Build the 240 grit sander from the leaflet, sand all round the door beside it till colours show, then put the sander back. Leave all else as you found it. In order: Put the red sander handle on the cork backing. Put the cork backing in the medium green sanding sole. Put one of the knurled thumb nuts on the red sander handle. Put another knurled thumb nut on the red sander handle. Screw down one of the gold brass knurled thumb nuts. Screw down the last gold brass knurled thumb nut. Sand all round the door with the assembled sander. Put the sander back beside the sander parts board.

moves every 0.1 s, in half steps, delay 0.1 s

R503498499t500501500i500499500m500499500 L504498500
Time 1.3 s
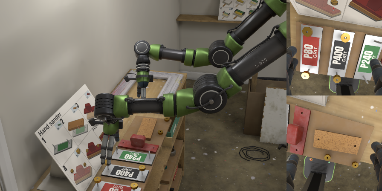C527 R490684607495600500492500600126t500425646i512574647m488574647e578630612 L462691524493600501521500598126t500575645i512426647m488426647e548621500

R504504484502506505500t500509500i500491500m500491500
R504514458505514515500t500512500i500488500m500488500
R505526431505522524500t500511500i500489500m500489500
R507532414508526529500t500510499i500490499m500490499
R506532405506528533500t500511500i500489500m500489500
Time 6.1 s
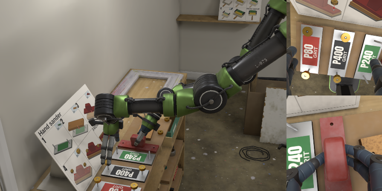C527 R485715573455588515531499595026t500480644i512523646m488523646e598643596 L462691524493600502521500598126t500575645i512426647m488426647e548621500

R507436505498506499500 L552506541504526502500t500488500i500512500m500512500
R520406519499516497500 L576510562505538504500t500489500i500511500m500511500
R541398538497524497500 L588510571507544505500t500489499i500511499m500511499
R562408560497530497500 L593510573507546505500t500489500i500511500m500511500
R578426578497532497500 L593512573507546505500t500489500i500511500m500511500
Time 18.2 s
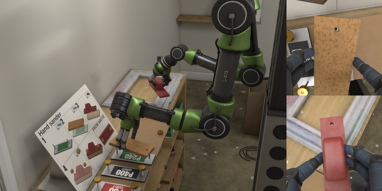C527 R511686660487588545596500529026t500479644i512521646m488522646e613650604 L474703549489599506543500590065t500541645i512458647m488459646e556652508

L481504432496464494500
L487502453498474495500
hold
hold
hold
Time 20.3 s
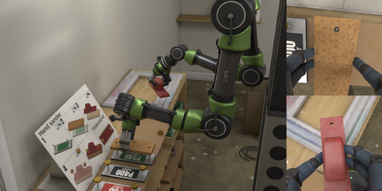C527 R511686660487588545596499529026t500479644i512521646m488522646e613650604 L476707556491600502527500596065t500541645i512458647m488459646e557652508

L500510500
L503512499
L503514499
L503514499
L503514499
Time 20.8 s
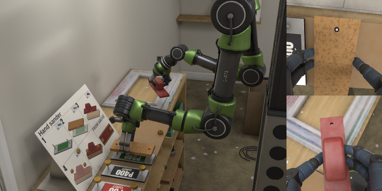C527 R511686660487588545596499529026t500479644i512521646m488522646e613650604 L476709556491600502527500596065t500541645i512458647m488459646e557652509

L501514498
L501514498
L503514499
L503514499
L503514499
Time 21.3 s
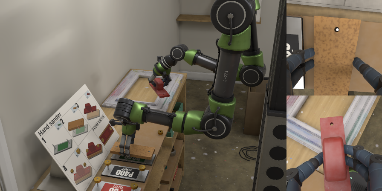C527 R511686660487588545596499529026t500479644i512521646m488522646e613650604 L476712556491600502527500596065t500541645i512459647m488459646e557652509

L502514501
L502514501
L503514499
L501514498
L501514498
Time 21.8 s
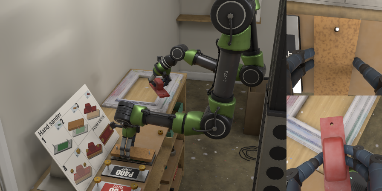C527 R511686660487588545596499529026t500479644i512521646m488522646e613650604 L476715556491600502527500596065t500541645i512459647m488459646e557652509

L501514498
L503514499
L503514499
L503510499
hold
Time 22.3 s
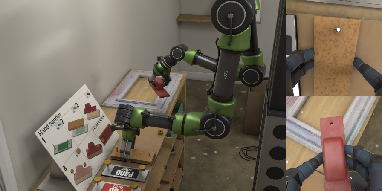C527 R511686660487588545596500529026t500479644i512521646m488522646e613650604 L475718556491600502527500596065t500541645i512459647m488459646e556652509

L503498499
hold
hold
hold
hold
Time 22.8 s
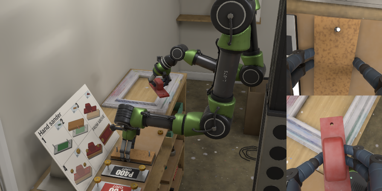C527 R511686660487588545596499529026t500479644i512521646m488522646e612650604 L475718555491600502527500596065t500541645i512459647m488459646e557652509

hold
Lt500493500i500506500m500506500
Lt500498500i500502500m500502500
Lt500501500i500499500m500499500
Lt500502500i500498500m500498500
Lt500503500i500496500m500496500
Lt500506500i500494500m500494500
Li500496500m500496500
hold
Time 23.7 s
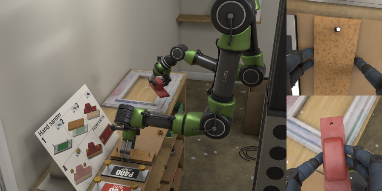C527 R511686660487588545596499529026t500479644i512521646m488522646e613650604 L476718555491600502527500596077t500547645i512453647m488453647e557652509

hold
Rt500522493i500478491m500478491
R500500489500498500500 L500490500
R490502461498488499500 L500462500500496500500
R481506432496478498500t500524491i500480492 L501430498500490504500t500494500i500506500m500506500
R471510402494470498500 L499410491503476510500t500488500i500512500m500512500
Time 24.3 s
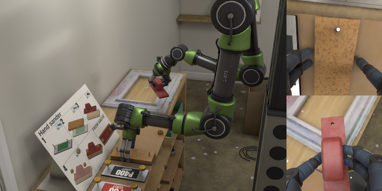C527 R510687657486588544595499532026t500477646i512520645m488520645e614650604 L475715556491600502526500596079t500549645i512453647m488453646e557652508

R467512385495464496500 L493404480505464515500t500488500i500512500m500512500
R465514375494462498500 L485410463507458516500t500488500i500512500m500512500
R462514372494460498500 L473420450508454518500t500488500i500512500m500512500
R461516369494460498500 L464436435510454519500t500497500i500503500m500502500
R461516369494460498500t500525489m500481492 L457450426510454519500t500499500i500501500m500501500
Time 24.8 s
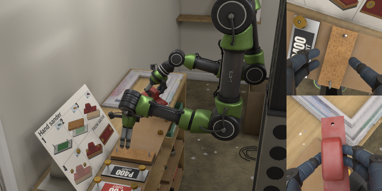C527 R503689636478590538586499552026t500477646i512520645m488520645e615650609 L473699551482598502505498600048t500533645i512468647m488468647e564652506

R461514369496460500500 L453464420511454520500t500499500i500501500m500501500
R462514370496460500500 L452472416511454520500t500493499i500506499m500506499
R462514372497460501500 L451482413513454521500t500495500i500505500m500505500
R462514372497458501500 L451484413513456521500t500496499i500503499
R461516369498458504500 L449488412516456519500t500500501i500501500m500500501
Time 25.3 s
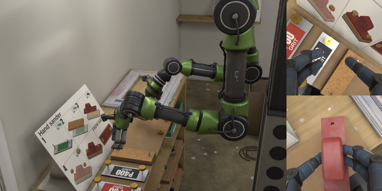C527 R495693610470591529568499573026t500477645i512520645m488520645e609651614 L463691535469595502474489596037t500527645i512473646m488473646e570652506

R461514369498458504500 L449488412516456519500m500501500
R460514371500460504500 L449488412518456520500
R461514374500460504500 L452484416518458520500m500501500
R464512382502464505500 L458480422517462518500
R470512395502468505500 L466478436515468515500
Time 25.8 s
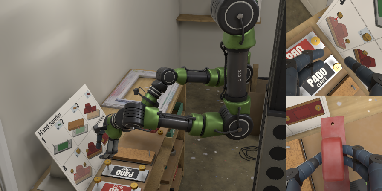C527 R485696582460590519543499590026t500477645i512520645m488520645e596652614 L451688516455589502447471580036t500527646i512474646m488474647e571652507

R474508411500472504500 L478484459
R481506432500478504500
R489502459 L499496493501496503500
hold
hold
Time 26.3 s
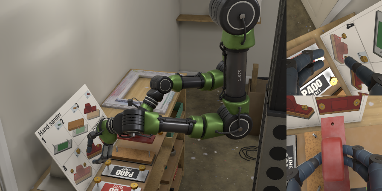C527 R481698566455588514528499596026t500477645i512520645m488520645e589652611 L447686509450587502440464572036t500527646i512474646m488474647e571652508

hold
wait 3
R501500503 L503498503
L502498505
hold
hold
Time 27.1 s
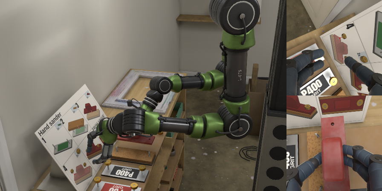C527 R480698566455588513527499596026t500477645i512520645m488520645e589652611 L447686510450586501440464571036t500527646i512474646m488474647e571652508

R504498502
hold
hold
R501498477500498500500
R500498452500496500500
R498500436
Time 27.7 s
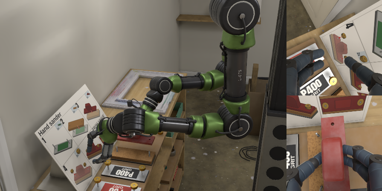C527 R480699564455588513527499596026t500477645i512520645m488520645e588652610 L447686510450586501440464571036t500527646i512474646m488474647e571652508

R499504439499496502500
R499514454
R501520472
R503518486500498500500
hold
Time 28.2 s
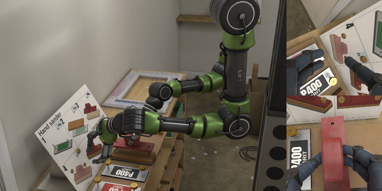C527 R480701555454588512525499597026t500477645i512520645m488520645e585652608 L447686510450586501440464571036t500527646i512474646m488474647e571652508

hold
R502500501
hold
Rt500526489i500481493m500481493
R502500501
R502504501
R502508501
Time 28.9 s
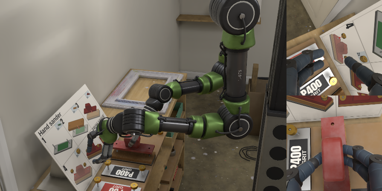C527 R480702554455588512525499597026t500478645i512520645m488520645e585652608 L447686510450586501440464571036t500527646i512474646m488474647e571652508

R502512501
R502514501
R504514502
R504514502
R504512502
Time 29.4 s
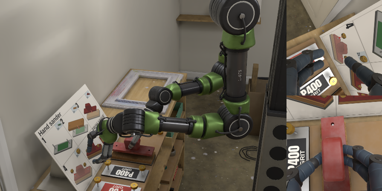C527 R480705555455588512525499597026t500478645i512520645m488520645e584652608 L447686510450586501440464571036t500527646i512474646m488474647e571652508

R502514501
R502514501
R502514501
R502512501
R502512501
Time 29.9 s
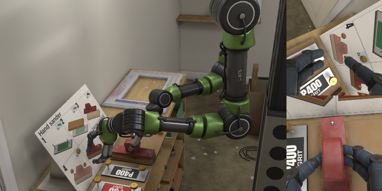C527 R480708555455588512525499597026t500478645i512520645m488520645e584652608 L447686510450586501440464571036t500527646i512474646m488474647e571652508

R504514500
R504512500
hold
R502496501
R502496501
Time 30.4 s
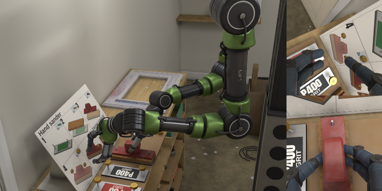C527 R480710555454588512525500597025t500478645i512521646m488521646e584652608 L447686510450586501440464572036t500527646i512474646m488474647e571652508

hold
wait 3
Rt500515495i500488496m500488496
Rt500503499i500498499m500498499
Rt500499500i500501500m500501500
Rt500498500i500502500m500502500
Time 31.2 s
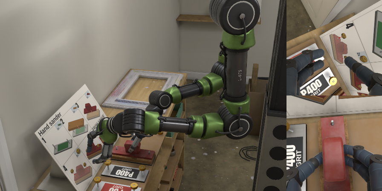C527 R480709554455588512525499597028t500477645i512522646m488522646e584652608 L447686510450586501440464571036t500527646i512474646m488474647e571652508

Rt500497500i500503500m500503500
Rt500493500i500506500m500506500
R504500502t500491500i500508500m500508500
Rt500493500
hold
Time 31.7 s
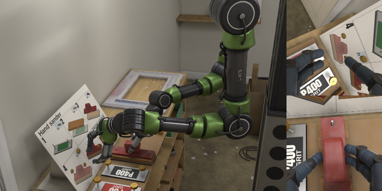C527 R480709554455588512525499597040t500471645i512528646m488528646e584652608 L447686510450586501440464571036t500527646i512474646m488474647e571652508

hold
R502488501
R502458501498500499500
R507430509497500497500t500505501i500496501m500496501
R518410531497500490500t500505501
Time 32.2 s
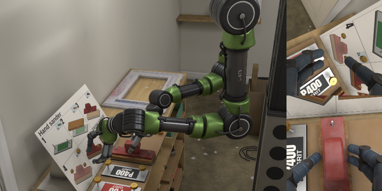C527 R480706555455588512524500597048t500467645i512532646m488532646e585652608 L447686510450586501440464571036t500527646i512474646m488474647e571652508

R532412559495502485500t500505500i500496500
R548428584495502481500t500503499m500498500
R557452603495502481500t500509497i500493498m500493498
R563474615496500479500t500502500i500499500m500498500
R566490618495500481500t500499500i500499500
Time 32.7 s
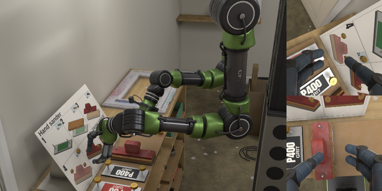C527 R487692568464593509525500597032t500476644i512525646m488525646e592652613 L447686510450586502440464571036t500527646i512474646m488474647e571652508

R566500618496502479500t500496501i500501501
R566508618496502479500
R564516617496502479500
R566522618496502479500
R564526617496502479500
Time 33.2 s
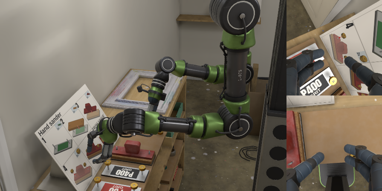C527 R499692589476597506526500597036t500473645i512526646m488526647e601652614 L447686510450586502440464571036t500527646i512474646m488474647e571652508

R564530617495502481500
R565534615495500481500
R562536612495500481500
R557536603495500481500
R552534590497502481500
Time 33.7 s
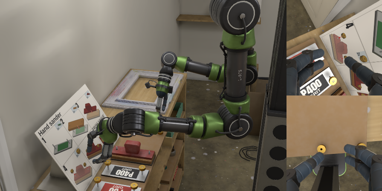C527 R512698613490599502526501597036t500473645i512526646m488526647e606651610 L447686510450586501440464571036t500527646i512474646m488474647e571652508

R542530576498502484500
R533524557
R521514534500500494500
hold
hold
